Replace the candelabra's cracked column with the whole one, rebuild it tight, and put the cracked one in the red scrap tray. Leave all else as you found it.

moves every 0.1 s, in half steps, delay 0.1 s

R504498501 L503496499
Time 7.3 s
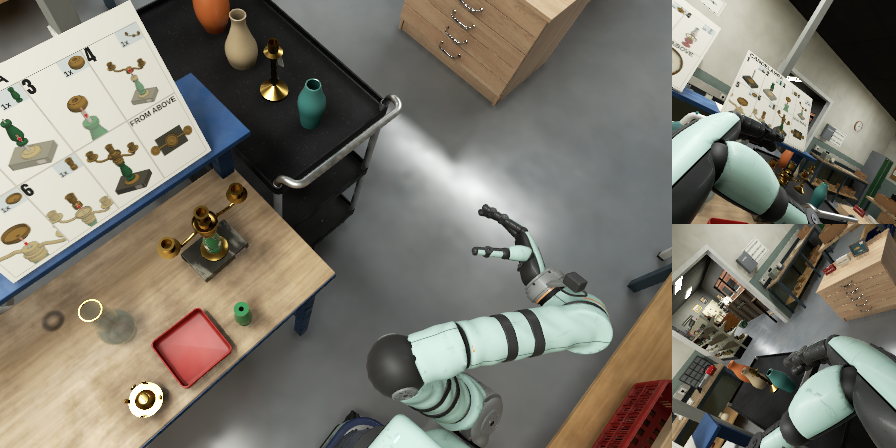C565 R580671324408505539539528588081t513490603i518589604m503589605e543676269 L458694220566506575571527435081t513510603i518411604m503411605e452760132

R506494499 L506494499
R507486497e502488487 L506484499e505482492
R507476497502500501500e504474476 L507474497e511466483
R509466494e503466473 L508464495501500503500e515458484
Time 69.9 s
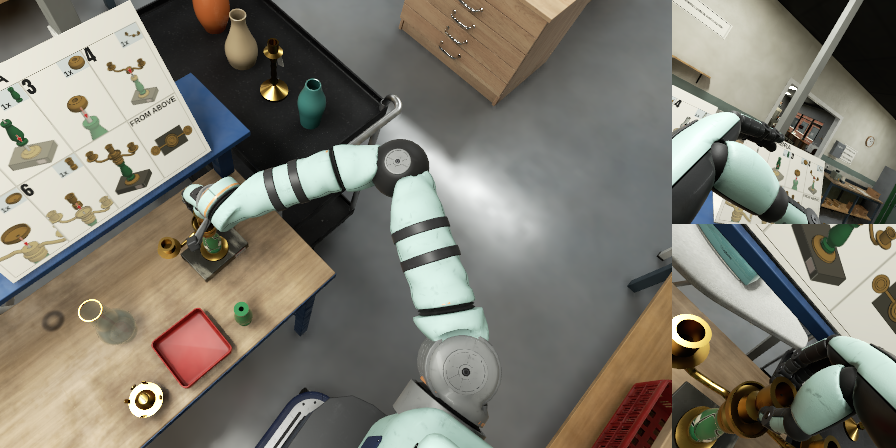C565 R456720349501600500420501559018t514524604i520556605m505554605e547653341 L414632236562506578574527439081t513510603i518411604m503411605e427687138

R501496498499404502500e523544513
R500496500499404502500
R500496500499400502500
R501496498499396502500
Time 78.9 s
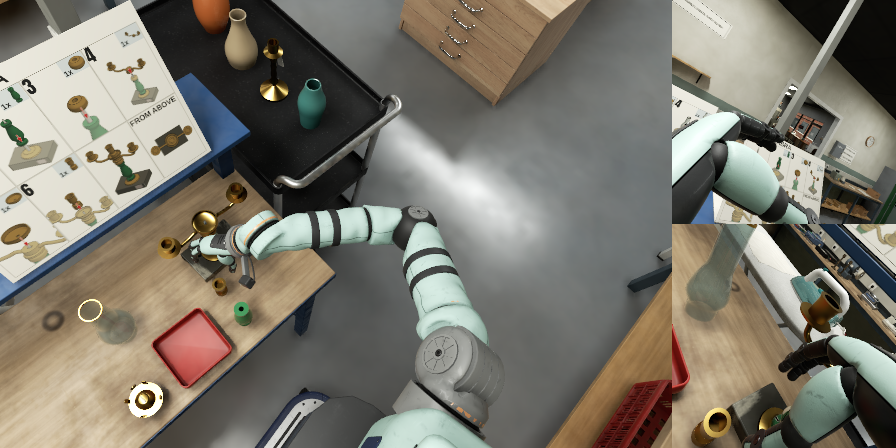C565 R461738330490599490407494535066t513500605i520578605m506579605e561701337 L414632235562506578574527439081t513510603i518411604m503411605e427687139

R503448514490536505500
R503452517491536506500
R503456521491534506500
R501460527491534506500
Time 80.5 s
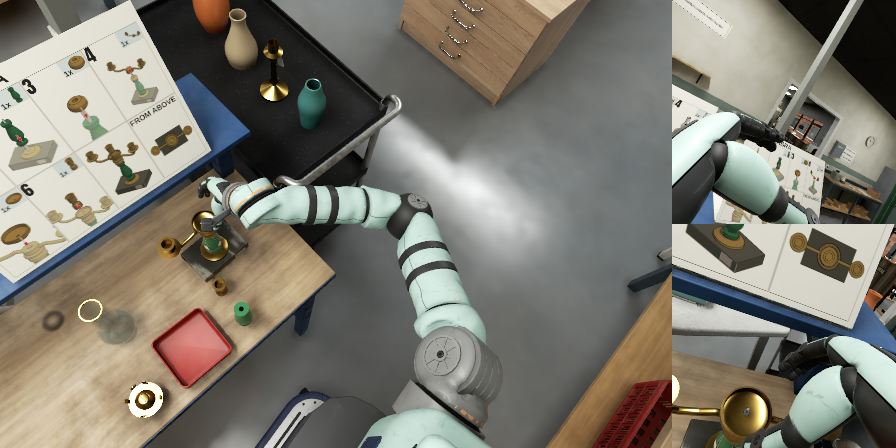C565 R460718351467593486462500593066t513500605i520578605m506579605e557694340 L414632235562506578574527439081t513510603i518411604m503411605e427687139

R497510498
R493522496
R490532493
R488538492
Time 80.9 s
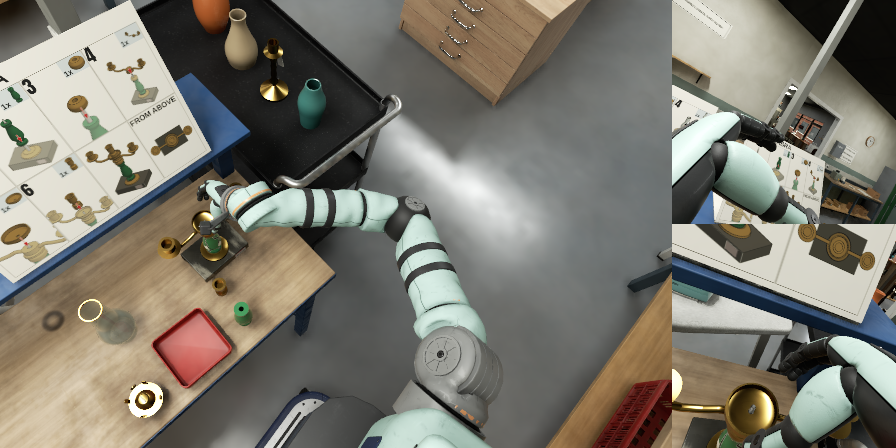C565 R459722351467593486462500593066t513500605i520578605m506579605e556696339 L414632235562506578574527439081t513510603i518411604m503411605e427687139

R490532493
R493520496
R499508497
hold
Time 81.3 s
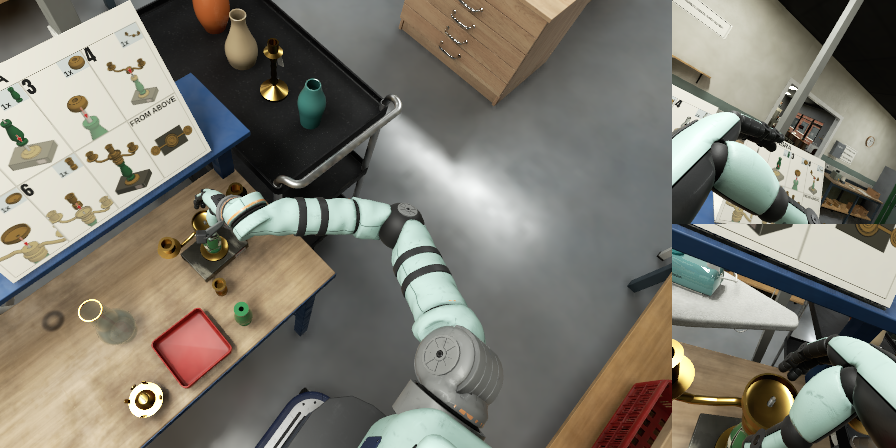C565 R456729349467593486462500593066t513500605i520578605m506579605e554700337 L414632235562506578574527439081t513510603i518411604m503411605e427687139

hold
hold
Rt500505500i500494500m500495500
hold
Ri500494500m500495500
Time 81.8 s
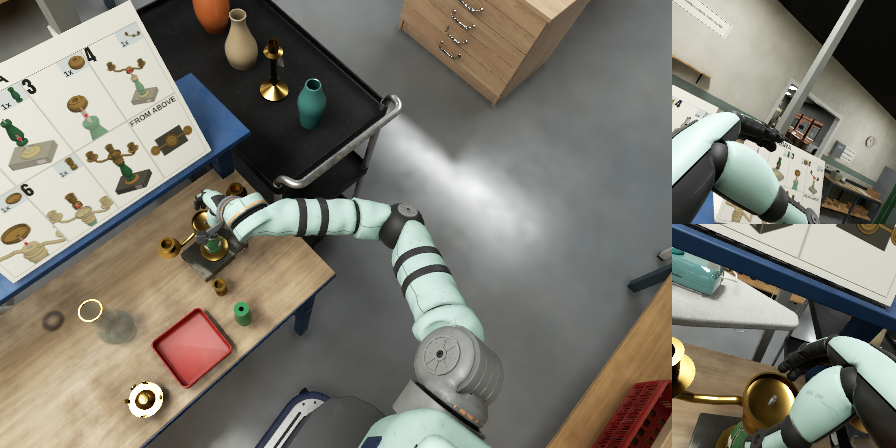C565 R456729349467593486462500593059t513503605i520574605m506575605e554700337 L414632235562506578574527439081t513510603i518411604m503411605e427687139

Rt500504500i500494500m500495500
Rt500504500i500494500m500495500
Rt500504500i500494500m500495500
Rt500504500i500500501m500495500
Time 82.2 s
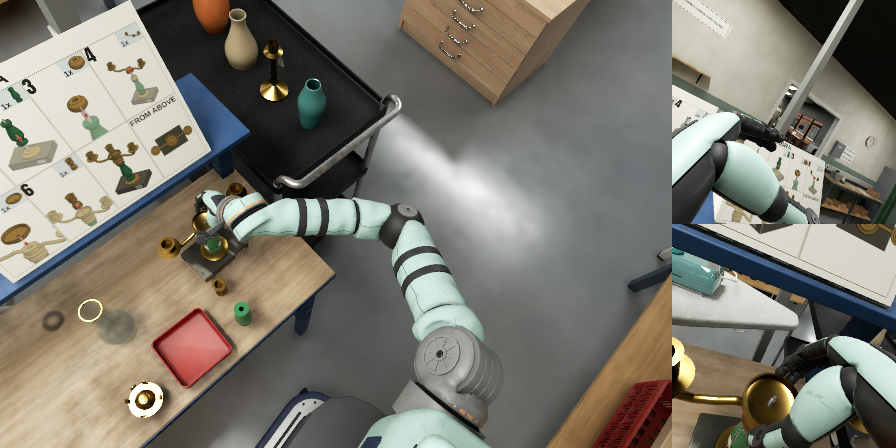C565 R456729349467593486462500593051t513507605i520569605m506571605e554700337 L414632235562506578574527439081t513510603i518411604m503411605e427687139

Rt500499500m500495500
Rt500502500i500498500m500499500
Rt500506500i500496500m500498500
Rt500511499i500494499m500496499
Rt501512499m500495499
Rt501512499i499493499m500494499
hold
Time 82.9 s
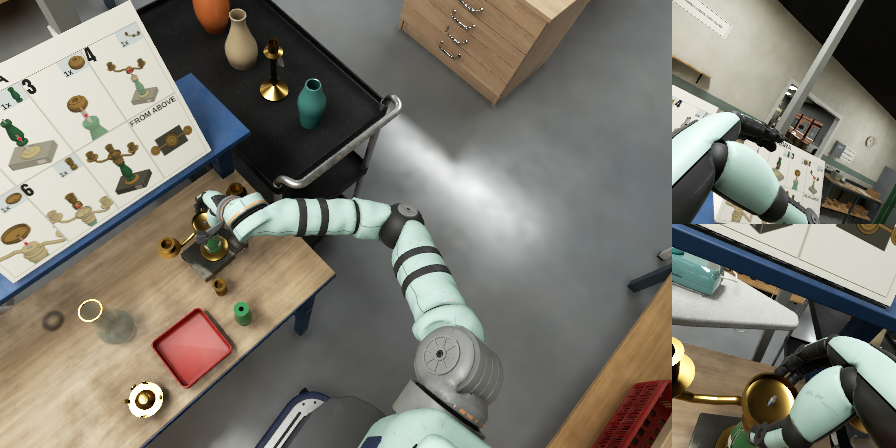C565 R456729349467593486462500593047t513508604i520568605m506568605e554700337 L414632235562506578574527439081t513510603i518411604m503411605e427687139

hold
hold
R503492499
R503484499
R503474499
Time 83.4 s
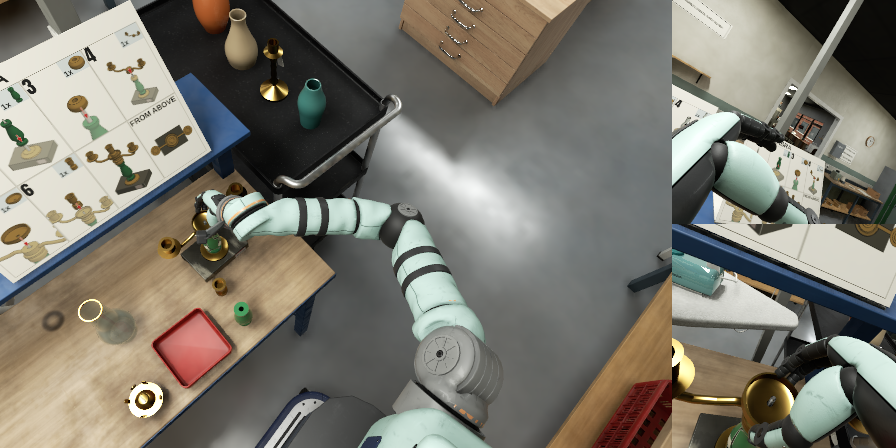C565 R456728349467593486462500593047t513508604i520568605m505568605e554700337 L414632235562506578574527439081t513510603i518411604m503411605e427687139

R501466498
R501470498
hold
hold
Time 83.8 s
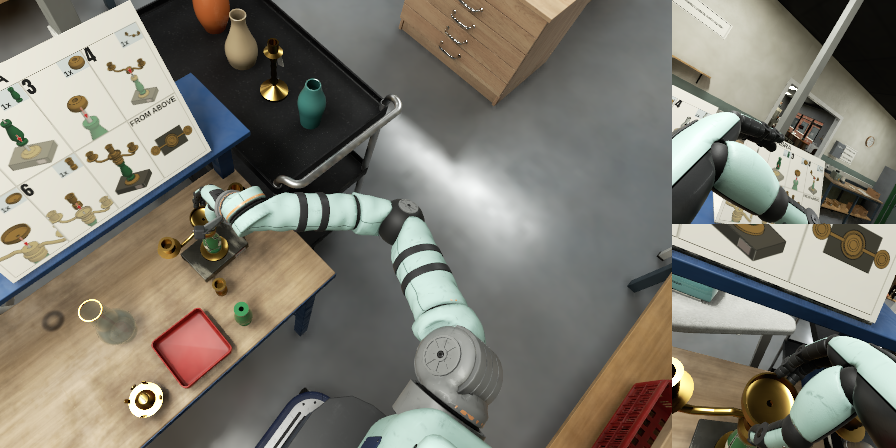C565 R456723349467593487462500593047t513508604i520568605m505568605e553697338 L414632235562506578574527439081t513510603i518411604m503411605e427687139

hold
R518496490
R538498479
R557508468501502498500
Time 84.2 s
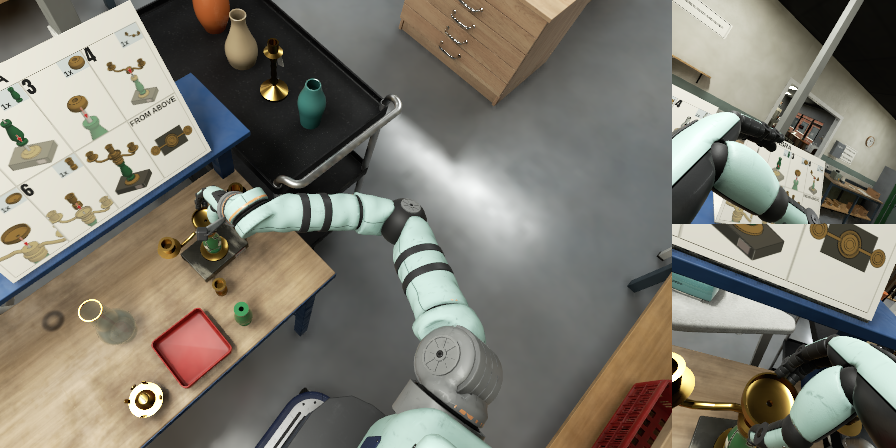C565 R458723348467593486462500593047t513508604i520568605m505568605e555697338 L414632235562506578574527439081t513510603i518411604m503411605e427687139

R568522461
R568544461499502497500
R561566466501504496500
R553576470501504496500
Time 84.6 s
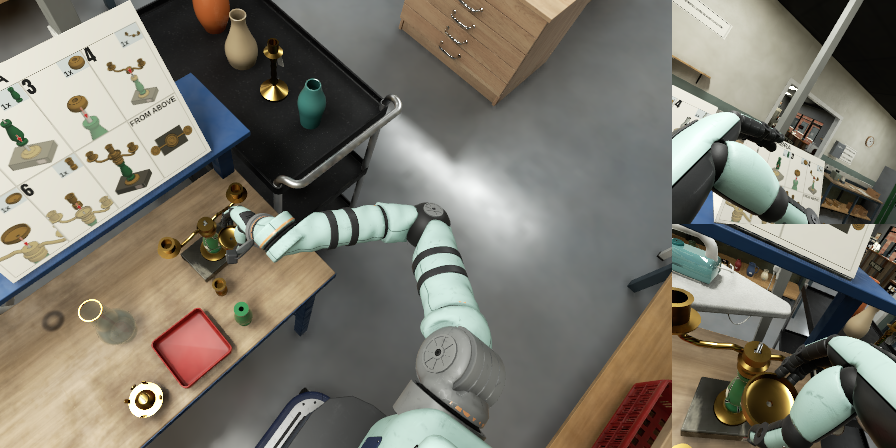C565 R474733339468594488464500593047t513508604i520568605m505568605e569702337 L414632235562506578574527439081t513510603i518411604m503411605e427687139

R548580474501502496500e543528482
R548582474501502496500e539528480
R549582472e538532475
R547582471499502497500e537534472
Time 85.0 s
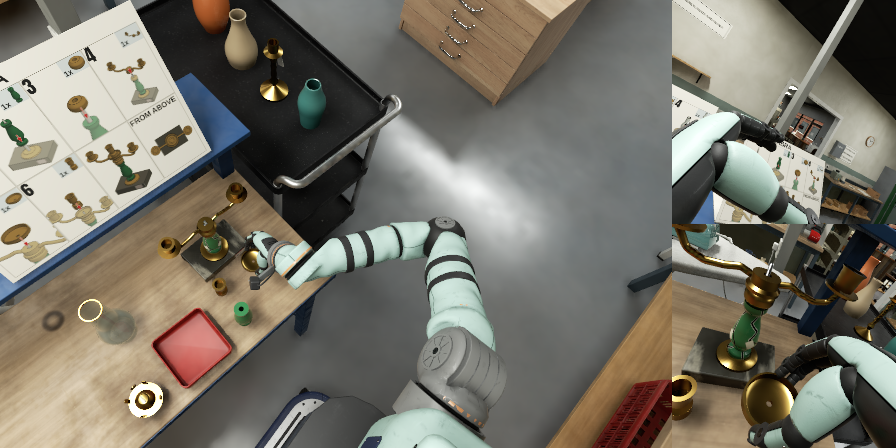C565 R483749334470595489466500594047t513508604i520568605m505568605e576706334 L414632235562506578574527439081t513510603i518411604m503411605e427687139

R545580475501504496500e530532472
R534574481e521528475
R519566489e510526480
R510548495e504520486
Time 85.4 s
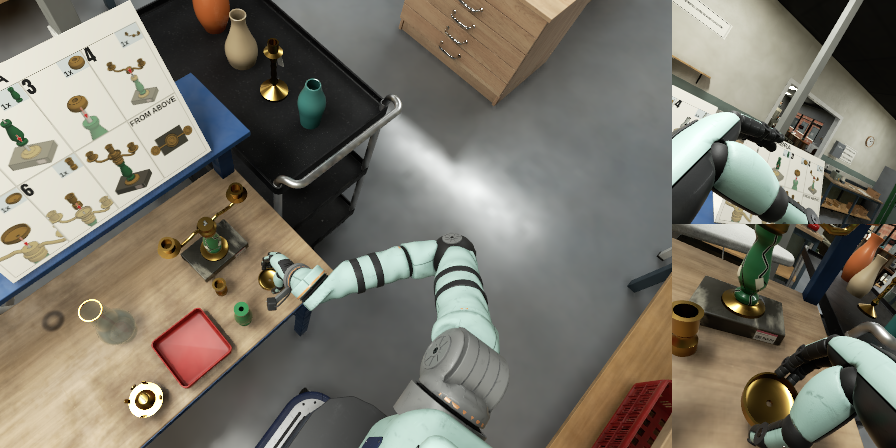C565 R491766330472595490467501595047t513508604i520568605m505568605e583713328 L414632235562506578574527439081t513510603i518411604m503411605e427687139

R504526498e498512492
R501510498e498504496
Re498500499
hold
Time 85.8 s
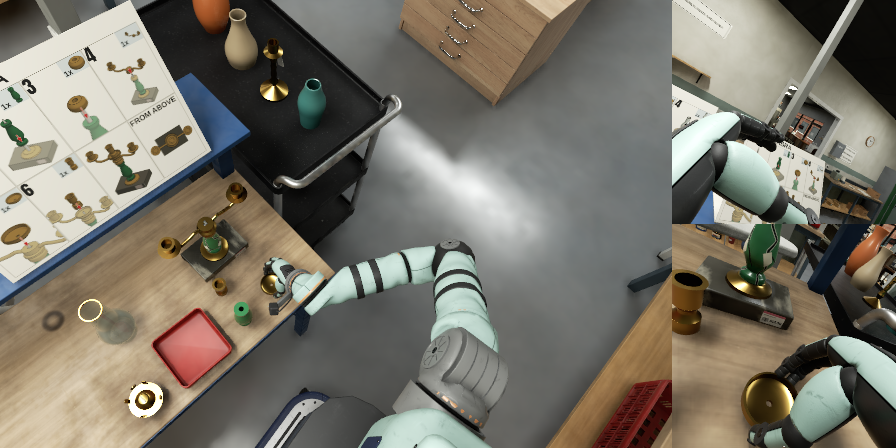C565 R491772329472595490467500595047t513508604i520568605m506568605e584716326 L414632235562506578574527439081t513510603i518411604m503411605e427687139

hold
Rt501509500i500495500m500496500
Rt500503500i500498500m500499500
Rt500499500i500501500m500501500
Rt500499500i500502500m500502500
Rt500499500i500502500m500502500
Rt500498500i500503500m500503500
Rt500495500i500506500m500507500
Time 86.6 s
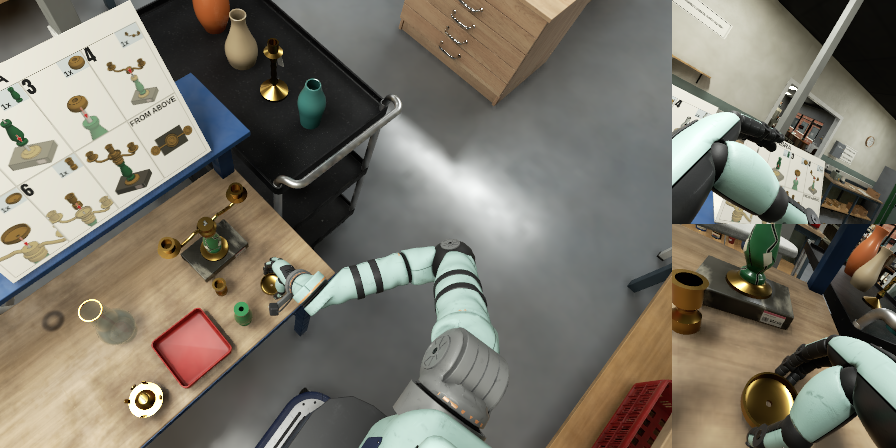C565 R491772329472595490467501595052t513506605i520571605m506570605e584716326 L414632235562506578574527439081t513510603i518411604m503411605e427687139

Rt500493500i500508500m500511500
Rt500495500m500511500
Rm499509500
R503496499m499506500
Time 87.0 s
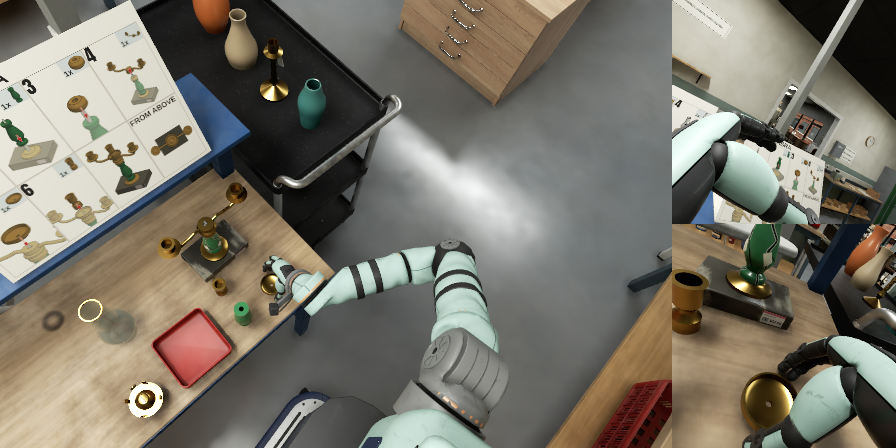C565 R491772329472595490467500595066t513500605i520578605m506580605e584716326 L414632235562506578574527439081t513510603i518411604m503411605e427687139

R506480502
R506458506503498499500m500498500
R492436512504492498500m500496500
R475420517504486493500m500495500e474458536
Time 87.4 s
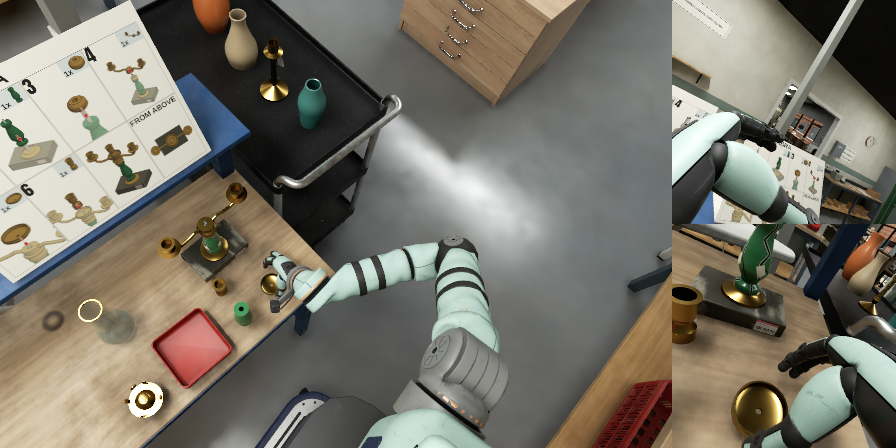C565 R491764331473596491465499594068t513500605i520578605m505582605e584712328 L414632235562506578574527439081t513510603i518411604m503411605e427687139

R462410521507482490500e459452540
R457408522508480488500e453452536
R454410523506480487500
R453410524505480489500
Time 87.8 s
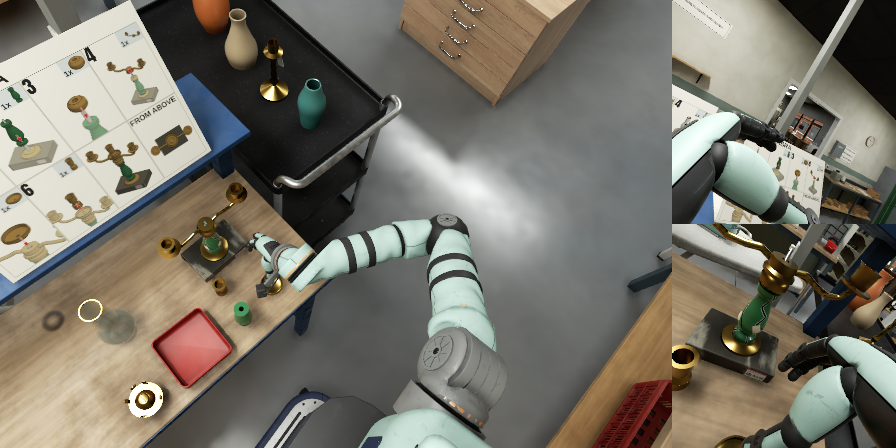C565 R482745336483598492452498588066t513500605i520578605m505579605e574702336 L414632236562506578574527439081t513510603i518411604m503411605e427687139

R454408523507480490500
R454410523507478490500
R448418525508478488500
R437428531508478488500
